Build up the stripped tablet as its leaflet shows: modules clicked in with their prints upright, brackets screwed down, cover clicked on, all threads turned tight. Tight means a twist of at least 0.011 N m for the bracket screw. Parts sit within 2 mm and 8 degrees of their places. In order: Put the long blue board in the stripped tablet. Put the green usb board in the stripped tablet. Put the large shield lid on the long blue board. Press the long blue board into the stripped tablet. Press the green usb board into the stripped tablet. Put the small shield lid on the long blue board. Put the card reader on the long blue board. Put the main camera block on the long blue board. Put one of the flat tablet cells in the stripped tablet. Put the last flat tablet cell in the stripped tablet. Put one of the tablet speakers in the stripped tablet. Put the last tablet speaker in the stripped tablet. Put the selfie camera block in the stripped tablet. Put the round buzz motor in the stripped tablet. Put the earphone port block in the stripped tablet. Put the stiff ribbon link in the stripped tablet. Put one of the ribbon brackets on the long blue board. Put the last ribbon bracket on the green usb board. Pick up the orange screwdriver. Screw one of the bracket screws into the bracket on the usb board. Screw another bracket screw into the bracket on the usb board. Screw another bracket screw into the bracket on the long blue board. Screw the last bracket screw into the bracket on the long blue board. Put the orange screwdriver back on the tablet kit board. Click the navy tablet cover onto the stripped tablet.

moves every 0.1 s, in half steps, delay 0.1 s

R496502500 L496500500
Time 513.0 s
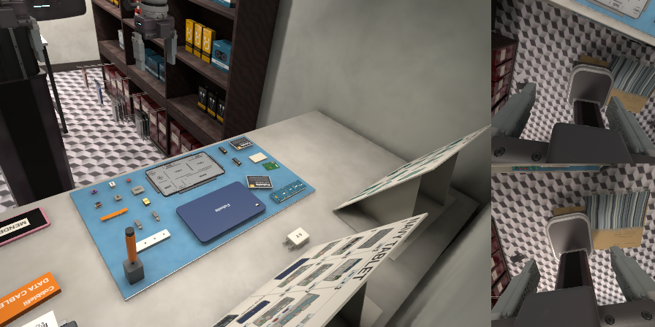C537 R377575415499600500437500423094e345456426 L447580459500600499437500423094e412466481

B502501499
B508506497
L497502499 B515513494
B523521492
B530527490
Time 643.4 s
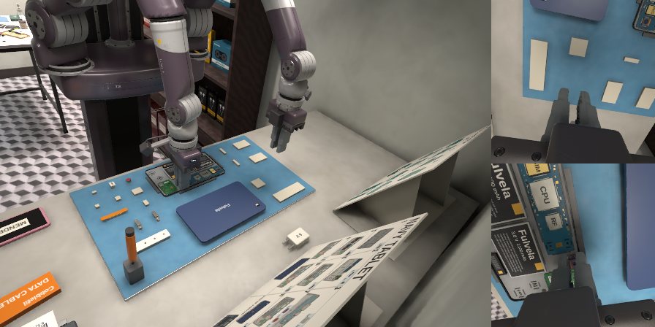C537 R476638397499600500564501423009e452515409 L540611418501600499435501576014e502507457

hold
R496502500500500500505
hold
R497502499
hold
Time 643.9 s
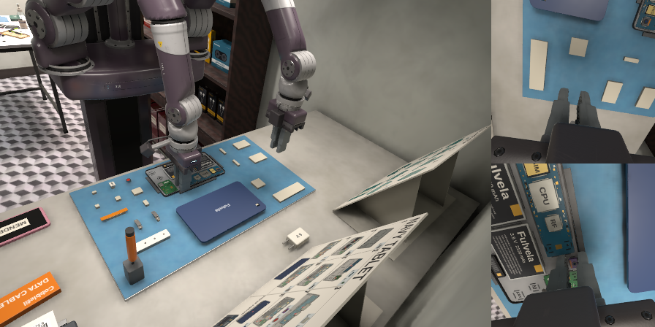C537 R476639397499600500564501423014e452515409 L540611418501600499435501576014e502507457

hold
R497496499
R497492499
hold
hold
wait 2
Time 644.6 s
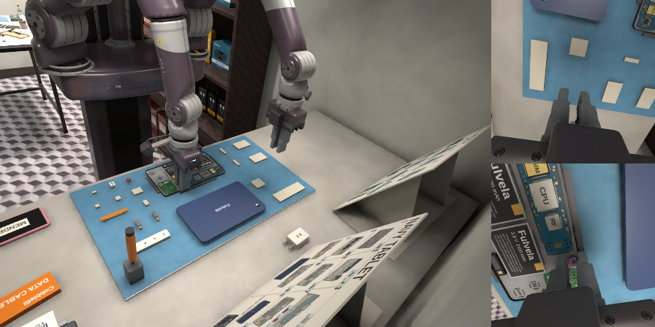C537 R476638397499600500564501423014e452515409 L540611418501600499435501576014e502507457

R496500500
hold
hold
R497500502499500498486
hold
R496500500
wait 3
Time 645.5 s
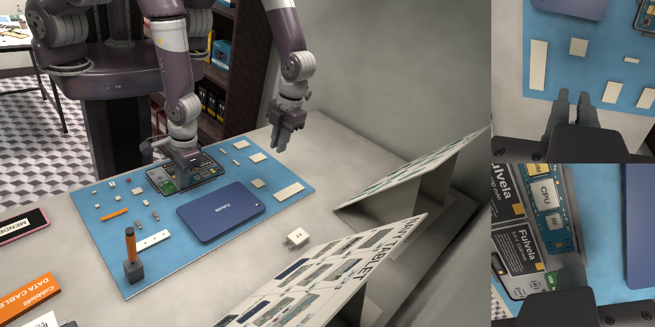C537 R476637397500600500564500423000e452514409 L540611418501600499435501576014e502507457

hold
R497506502
R497512502
R497514499
R497516499
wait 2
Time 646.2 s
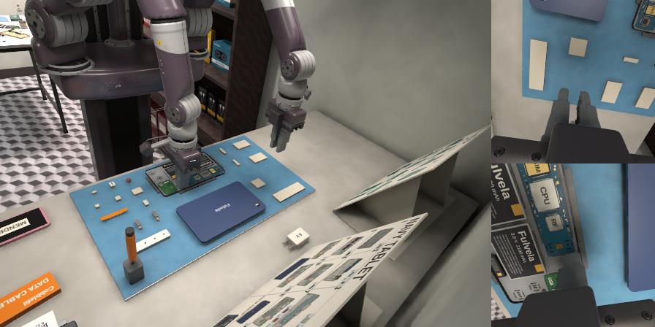C537 R476638397500600500564500423000e452515409 L539611418501600499435501576014e502507457

R496516500
hold
hold
R496498500
R493480500500498500524
R477466501
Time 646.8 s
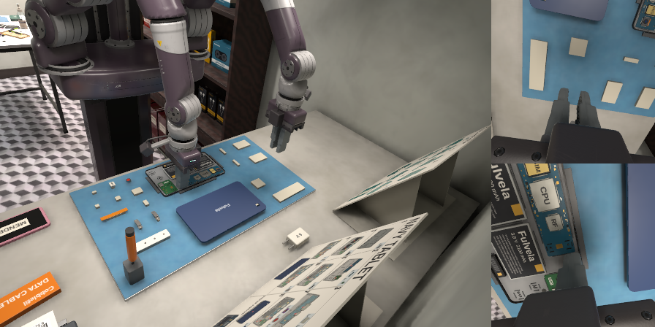C537 R476638397500600500564500423000e452515409 L540611418501600499435501576014e502508457

R458466501
R442482502
R433498503
R431504500
R432504499
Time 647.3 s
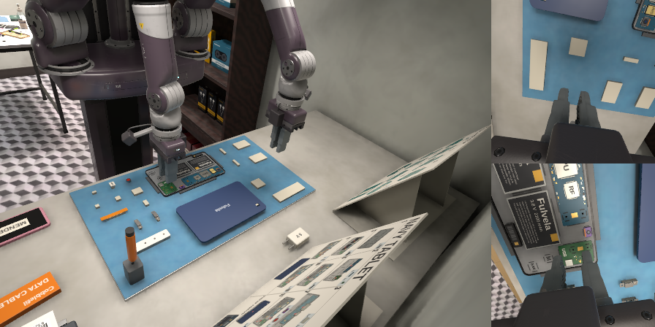C537 R465632397500600499565499424024e445508408 L539611418501600499435501576014e502507457

R432504501
R430504502
R433504500
R441504500503498501500e489504476 Le514516496
R457502499e495504484
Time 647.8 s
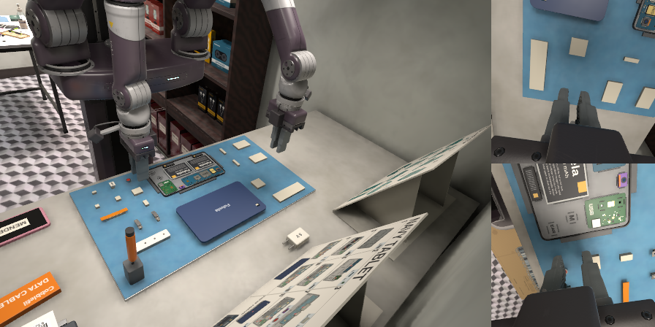C537 R446633397500600500565500424024e439506403 L540611418500600499435501576014e502507457

R475502497e498504494
R486502500e503504501
Re508502505
hold
hold
